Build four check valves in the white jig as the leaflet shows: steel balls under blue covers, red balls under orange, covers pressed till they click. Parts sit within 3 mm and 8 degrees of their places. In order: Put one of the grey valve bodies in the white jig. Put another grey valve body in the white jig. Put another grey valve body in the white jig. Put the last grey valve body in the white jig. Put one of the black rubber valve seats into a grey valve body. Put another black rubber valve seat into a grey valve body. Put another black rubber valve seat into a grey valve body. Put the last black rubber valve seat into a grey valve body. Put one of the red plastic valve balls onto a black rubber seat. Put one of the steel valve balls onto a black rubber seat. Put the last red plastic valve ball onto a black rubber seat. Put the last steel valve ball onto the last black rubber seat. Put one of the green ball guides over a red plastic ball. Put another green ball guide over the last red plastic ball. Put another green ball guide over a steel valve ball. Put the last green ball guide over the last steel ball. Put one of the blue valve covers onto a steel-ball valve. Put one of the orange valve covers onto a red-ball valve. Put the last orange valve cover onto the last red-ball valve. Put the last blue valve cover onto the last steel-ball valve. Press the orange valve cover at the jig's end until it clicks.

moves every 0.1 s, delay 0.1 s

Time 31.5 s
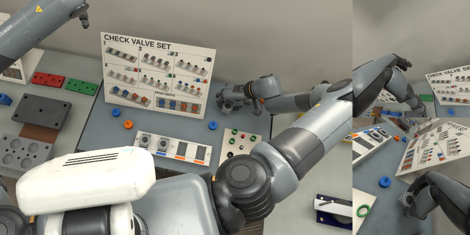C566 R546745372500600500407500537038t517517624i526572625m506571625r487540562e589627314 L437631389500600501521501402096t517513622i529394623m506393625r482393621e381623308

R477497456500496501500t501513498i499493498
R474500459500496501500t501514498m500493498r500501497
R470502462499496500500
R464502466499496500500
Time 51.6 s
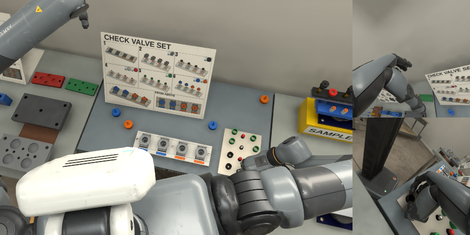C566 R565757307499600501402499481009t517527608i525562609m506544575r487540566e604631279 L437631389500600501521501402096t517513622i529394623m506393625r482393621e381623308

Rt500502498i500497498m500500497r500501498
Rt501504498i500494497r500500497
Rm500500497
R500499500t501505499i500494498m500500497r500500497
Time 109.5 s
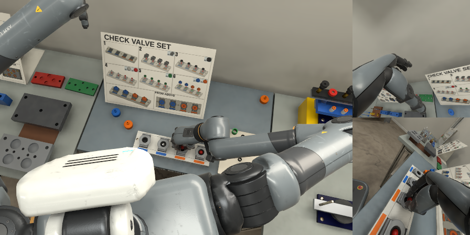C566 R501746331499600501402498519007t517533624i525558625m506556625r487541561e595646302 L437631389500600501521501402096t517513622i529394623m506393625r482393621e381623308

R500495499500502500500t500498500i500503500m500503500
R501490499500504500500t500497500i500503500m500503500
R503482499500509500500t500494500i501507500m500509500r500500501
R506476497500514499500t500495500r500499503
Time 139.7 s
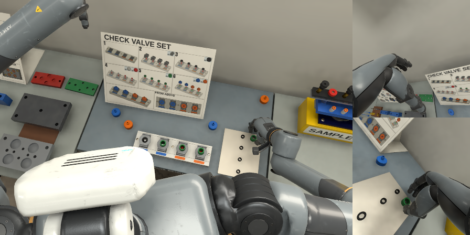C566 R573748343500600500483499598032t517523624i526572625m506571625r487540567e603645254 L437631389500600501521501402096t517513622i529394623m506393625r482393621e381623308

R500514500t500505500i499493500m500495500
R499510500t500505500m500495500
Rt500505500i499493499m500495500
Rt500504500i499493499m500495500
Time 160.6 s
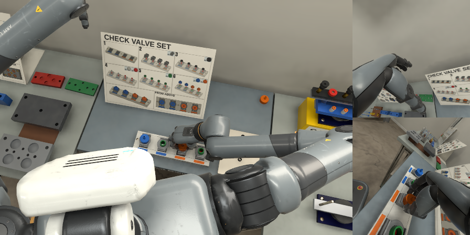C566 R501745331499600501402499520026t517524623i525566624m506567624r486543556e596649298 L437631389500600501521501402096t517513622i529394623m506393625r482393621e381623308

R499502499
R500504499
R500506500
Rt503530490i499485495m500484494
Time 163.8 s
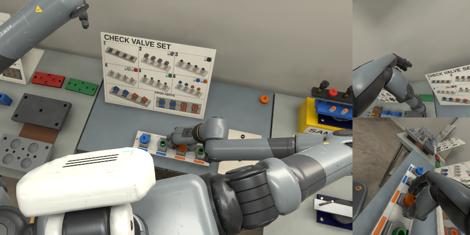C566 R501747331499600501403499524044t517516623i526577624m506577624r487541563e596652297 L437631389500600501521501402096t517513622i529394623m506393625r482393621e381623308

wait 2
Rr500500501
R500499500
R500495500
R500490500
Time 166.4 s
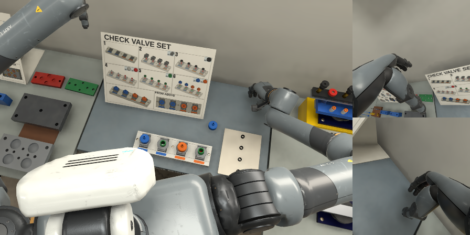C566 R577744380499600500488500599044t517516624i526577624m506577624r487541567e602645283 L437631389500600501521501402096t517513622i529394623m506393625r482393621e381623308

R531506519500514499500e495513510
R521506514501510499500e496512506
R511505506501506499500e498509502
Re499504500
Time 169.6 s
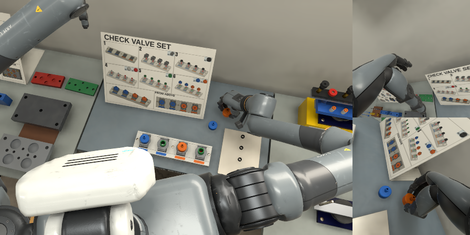C566 R545744365500600501436499577026t516526623i526569624m506568624r487542557e601641289 L437631389500600501521501402096t517513622i529394623m506393625r482393621e381623308

R471496468499482501500
R473496466499482500500
R475496464499482500500
R477495463500482501500
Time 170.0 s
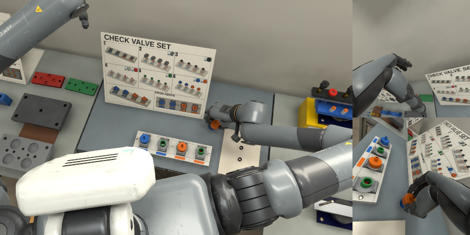C566 R532742351500600501417500556026t516526623i526569624m506568624r486543556e601635291 L437631389500600501521501402096t517513622i529394623m506393625r482393621e381623308

R478495462500482501500
R479496462499482500500
R481497463499483500500
R485500470499486500500
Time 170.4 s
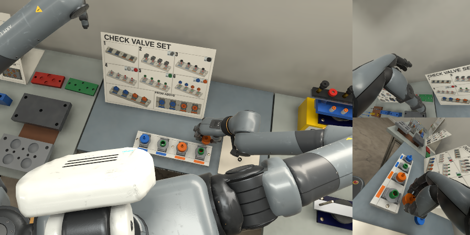C566 R523740335499600501405499532026t516526623i526569624m506568624r486543556e600630292 L437631389500600501521501402096t517513622i529394623m506393625r482393621e381623308

R490503479499490500500t506534486
R495503489500494500500
R498501496500498500500
hold
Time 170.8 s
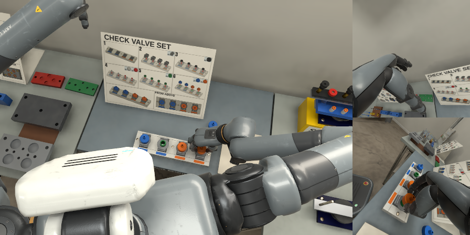C566 R519740327499600501402499519026t518526623i526569624m506568624r486543556e600629293 L437631389500600501521501402096t517513622i529394623m506393625r482393621e381623308

hold
R500503501
R500505501500501500500
R500506500
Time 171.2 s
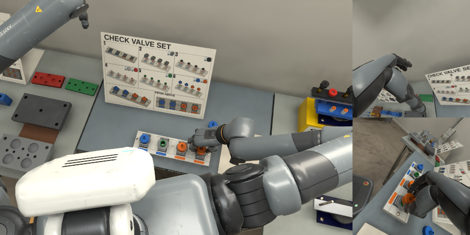C566 R519741327499600501402499519026t518526623i526569624m506568624r486543556e600630293 L437631389500600501521501402096t517513622i529394623m506393625r482393621e381623308

R501506500
R501505500
R500505500
hold
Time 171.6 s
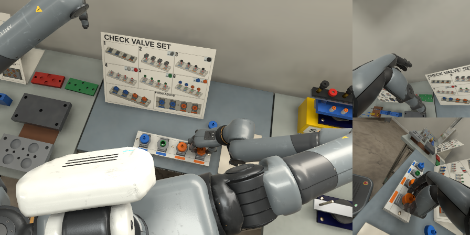C566 R519743327499600501402499520026t518526623i526569624m506568624r486543556e600632293 L437631389500600501521501402096t517513622i529394623m506393625r482393621e381623308

hold
Rt503534486
hold
hold
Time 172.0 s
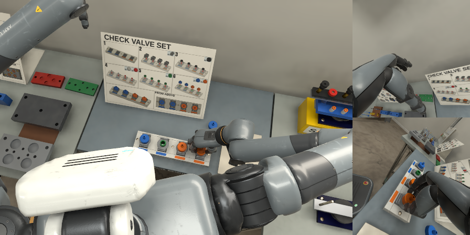C566 R519744327499600501402499520026t518526623i526569624m506568624r486543556e600633294 L437631389500600501521501402096t517513622i529394623m506393625r482393621e381623308

R500503500
R500506500
R500509500
R500510500
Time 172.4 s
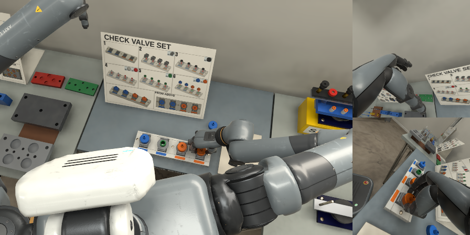C566 R519746327499600501402499520026t518526623i526569624m506568624r486543556e600634294 L437631389500600501521501402096t517513622i529394623m506393625r482393621e381623308

R501512499
R501515499
R501515500
R502512500
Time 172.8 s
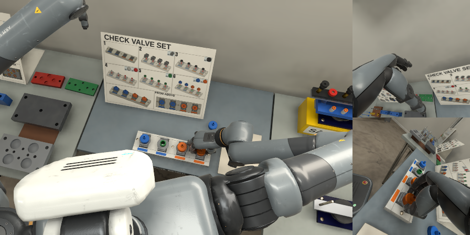C566 R519747327499600502402498520026t517524623i525567623m506566622r486543556e600637294 L437631388500600501521501402096t517513622i529394623m506393625r482393621e381623308

R502505499
R502499499
R502495499
R501493500
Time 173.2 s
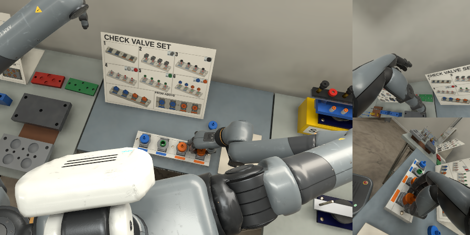C566 R519747327499600501402499520026t516525623i525568623m506567623r486543556e600636294 L437631389500600501521501402096t517513622i529394623m506393625r482393621e381623308

R500494499
hold
hold
hold
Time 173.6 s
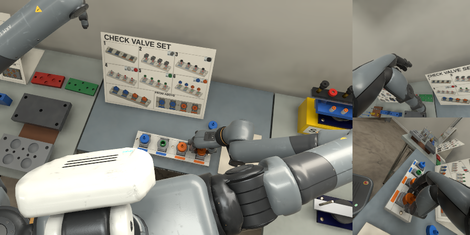C566 R519745327499600501402499520026t516525623i525568624m506567623r486543556e600634294 L437631388500600501521501402096t517513622i529394623m506393625r482393621e381623308

R500503501t503528491i499487497m500488496
R500506501t501510498i500496499m500496499
R500505500t500499500i500501500m500501500
Rt500498500
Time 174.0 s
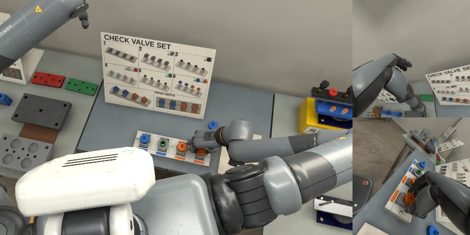C566 R519746328499600501402499520027t516525623i526569624m506568624r486543556e600635294 L437631388500600501521501402096t517513622i529394623m506393625r482393621e381623308

Rt500498500i500501500m500501500
Rt500497500i500501500m500501500
Rt500492500i501506500m500506500r500499502
R501501499t500490500i501509500m500509500r500499505
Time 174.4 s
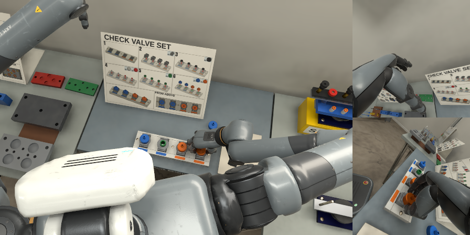C566 R519746328499600501402499520031t516523623i526571624m506570624r486543556e600635294 L437631389500600501521501402096t517513622i529394623m506393625r482393621e381623308

R501497499t501490501m500507501r500498508
R500491500t501495501i500502501m500503501r500498506
R499481500500498501500t500500501r500499505
R500472502500497500500t500503500m500499500r500500503
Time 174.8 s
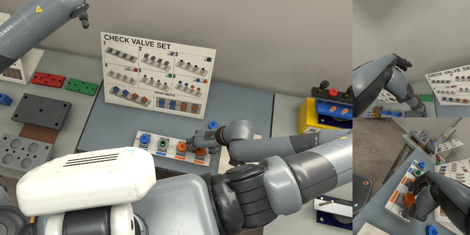C566 R519744327499600501402499520049t517513623i526579624m506578624r487540563e600634294 L437631389500600501521501402096t517513622i529394623m506393625r482393621e381623308

R503471508500496500500i500499500
R505474512499495500500
R509485519499494500500r500500501
R513502528499493500500e494499516
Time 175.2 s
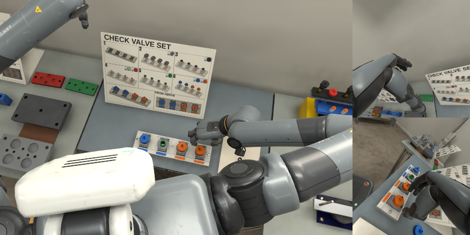C566 R521732332499600501401499513045t517516623i526577625m506577624r487540566e599621294 L437631388500600501521501402096t517513622i529394623m506393625r482393621e381623308

R516515536500492500500
R517520539500492500500
R517522537499493500500
R515521534500493500500
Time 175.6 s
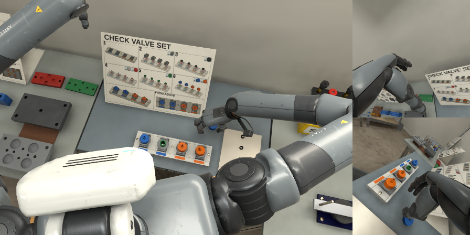C566 R529739347500600501400500502044t517516623i526577625m506577624r487540567e596625303 L437631389500600501521501402096t517513622i529394623m506393625r482393621e381623308

R512518526500494499500
R508514517500496499500
R505509509
hold
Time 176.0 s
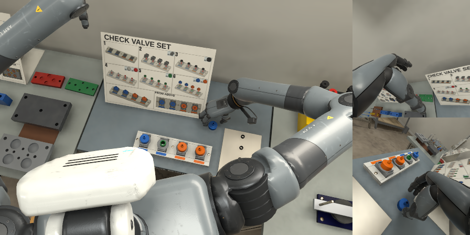C566 R533746357500600500400500494044t517516623i526577625m506577624r487540567e592634310 L437631389500600501521501402096t517513622i529394623m506393625r482393621e381623308

hold
R500502499i500499500
R500515499t500505500i499495500m500495500
R500527499
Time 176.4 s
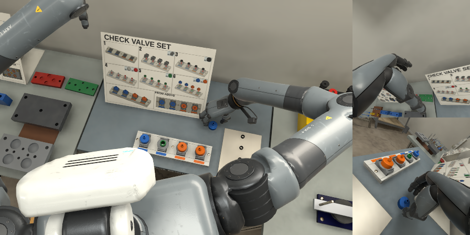C566 R533748358500600500400500494044t517516623i526577625m506577624r487540567e592635310 L437631388500600501521501402096t517513622i529394623m506393625r482393621e381623308

R499520500i499495500m500495500
R500507500t500504500i499494500m500495500
R500500500i499494500m500495500
Rt500503500i499494500m500495500
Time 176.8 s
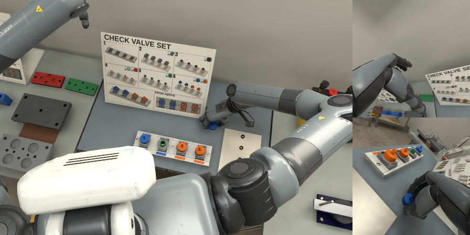C566 R533755357500600500400500494032t517521623i526570625m506570624r487540567e590640312 L437631389500600501521501402096t517513622i529394623m506393625r482393621e381623308

Rt500499500i500499500m500495500
Rt500501500i500498500m500499500
Rt501515497i499492498m500494498r500500498
R500499500t503530491i499485495m500489495r500500497
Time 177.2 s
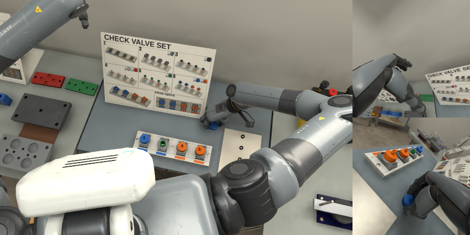C566 R533754357500600500400500494030t517520624i525567625m506567625r487540567e590640312 L437631389500600501521501402096t517513622i529394623m506393625r482393621e381623308

R500495500
R498489499t503528491i499484495m500487495r500500497
R490481495500502500500r500500497e502484499
R479476490500504500500t503528491m500486495
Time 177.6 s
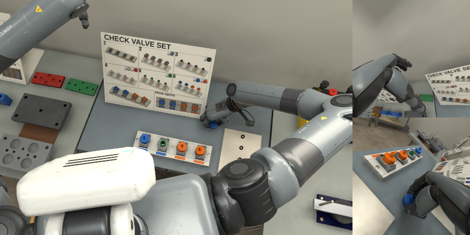C566 R533751357500600500400500494026t517524623i525566625m506567624r487540563e591639311 L437631389500600501521501402096t517513622i529394623m506393625r482393621e381623308

R466479485500506500500t503531489i499482494m500485494r500500497
R458485481500506500500t504533489i498481494m500484494
R459489482500506500500t504535487i498480493m500483493r500500497e493489509
R464492485500506501500r500501497e491492512
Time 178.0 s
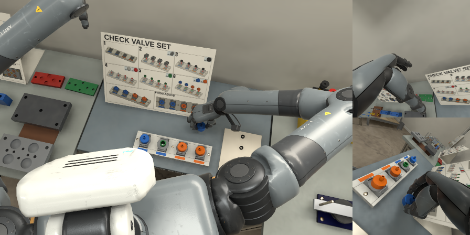C566 R518743350501600501400501503026t516524623i525566625m506566624r487540560e591631312 L437631389500600501521501402096t517513622i529394623m506393625r482393621e381623308

R467494486500505501500t505537486e496503506
R466494484500504500500t505537485i498480493m500482492e503519496 Le500498500
R463493482500505500500r500501499e505529492
R461493482500506501500e502534493
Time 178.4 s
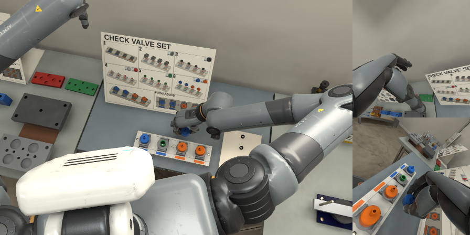C566 R502740343500600500400500509025t516524623i525566625m506566624r487541557e589633314 L437631389500600501521501402096t517513622i529394623m506393625r482393621e381623308

R458495482501506501500
R463500485501506500500
R474506490501504500500
R486508494501502501500
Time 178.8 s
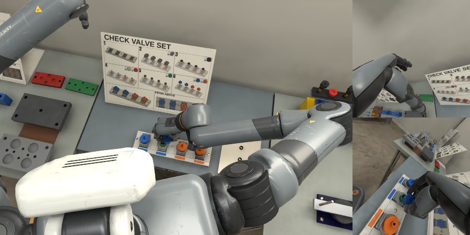C566 R485738336500600500402500518025t516524623i525566625m506567624r487542557e588648312 L437631389500600501521501402096t517513622i529394623m506393625r482393621e381623308

R495505497500501501500
hold
R500500500
hold
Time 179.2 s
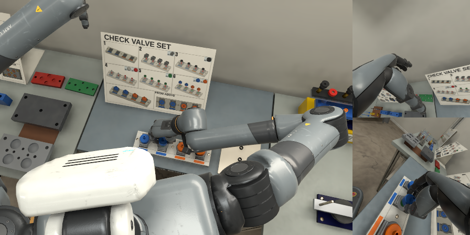C566 R483740335499600501402499520025t516524623i525566625m506567624r487542557e587653312 L437631389500600501521501402096t517513622i529394623m506393625r482393621e381623308

R499501500
R499504499
R500505499t506537485r500501500
R500505499
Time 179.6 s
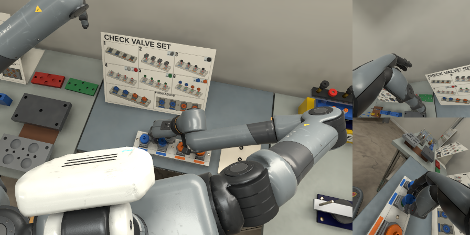C566 R483741335499600500402499519025t516524623i525566625m506567624r487542557e587654312 L437631389500600501521501402096t517513622i529394623m506393625r482393621e381623308

R500505500
R500506500
R500505500
hold
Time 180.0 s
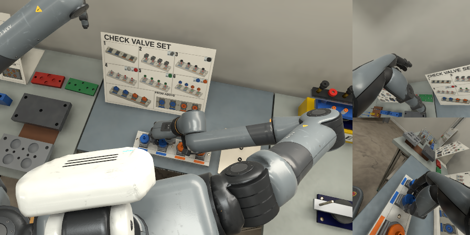C566 R483743335499600501402499519025t517524623i525566625m506566624r486543557e586656312 L437631389500600501521501402096t517513622i529394623m506393625r482393621e381623308

hold
hold
R500502500
R500506500
R500509499
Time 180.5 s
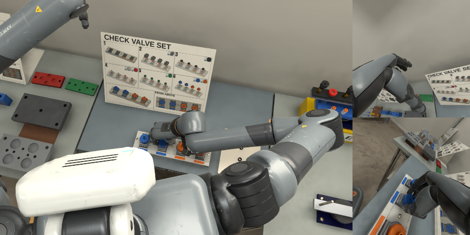C566 R483744335499600501402499519025t517524623i525566625m506566624r486543557e586657312 L437631389500600501521501402096t517513622i529394623m506393625r482393621e381623308

R500511499
R501513500
R501516500
R501515500
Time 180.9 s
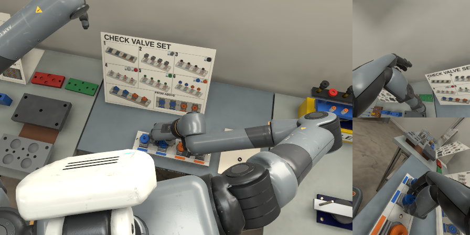C566 R482746335498600502402498519025t517523623i525565624m506565623r486543557e585658311 L437631388500600501520501402096t517513622i529394623m506393625r482393621e381623308

R502513500
R502507500
R502501499
R502497500
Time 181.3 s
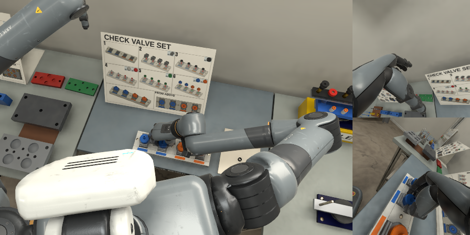C566 R482746335498600501402498519025t517523623i525564624m506565623r486543557e585659311 L437631388500600501521501402096t517513622i529394623m506393625r482393621e381623308

R501495500
R500495499
hold
hold
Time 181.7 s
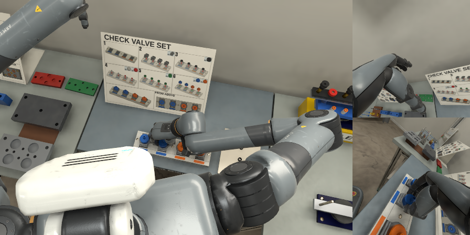C566 R483745335499600501402498519025t517523623i525565625m506566624r486543557e586657312 L437631389500600501521501402096t517513622i529394623m506393625r482393621e381623308

hold
R501503500t503529491i499485495m500487495
R501505500t501510498i500495499m500495499
Rt500499500i500501500m500501500
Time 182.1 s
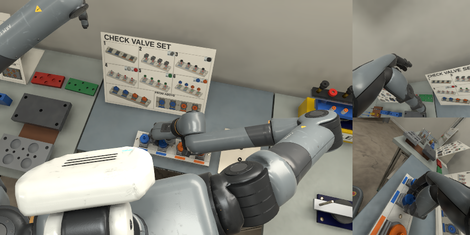C566 R483746335499600501402498519026t517523623i525565625m506566624r486543557e586658311 L437631389500600501521501402096t517513622i529394623m506393625r482393621e381623308

Rt500499500i500501500m500501500
Rt500499500i500502500m500502500
Rt500498500i500502500m500502500
R500500500t500496500i501507500m500506500r500499502
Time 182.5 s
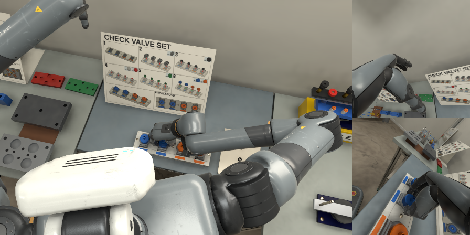C566 R483746335499600501402498520031t516520624i525568625m506568624r486543557e586658311 L437631389500600501521501402096t517513622i529394623m506393625r482393621e381623308

R500498500t500493500i501512499m500512500r500499505
R499494500t500495500i501509500m500510500r500497507
R499489500t500498500m500505500r500498507
R500479500
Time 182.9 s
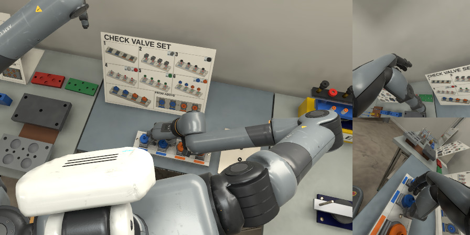C566 R483744335499600501402499519047t516515624i526578625m506579624r487541562e586657311 L437631389500600501521501402096t517513622i529394623m506393625r482393621e381623308

R500469500i500499500r500500503
R497459500
R494453500
R489454502r500500501
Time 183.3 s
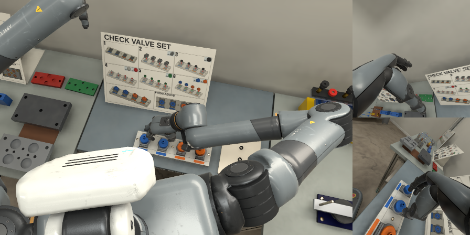C566 R482730335499600501402498520046t516515623i526578625m506578624r487540566e588649312 L437631389500600501521501402096t517513622i529394623m506393625r482393621e381623308

R484460503e496480512
R485472503
R488484503
R493492501
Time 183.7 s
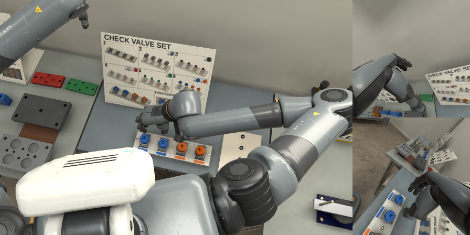C566 R476714336499600501402499520046t516515623i526578625m506578624r487540567e587641316 L437631389500600501521501402096t517513622i529394623m506393625r482393621e381623308

hold
hold
hold
R510505498
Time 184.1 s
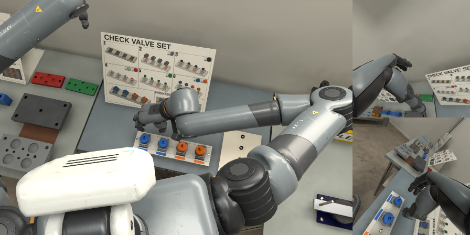C566 R475713336499600501402499520046t516515623i526578625m506578624r487540567e586641318 L437631389500600501521501402096t517513622i529394623m506393625r482393621e381623308

R520511496
R531516493
R539519492e518480476
R543521491e516477476
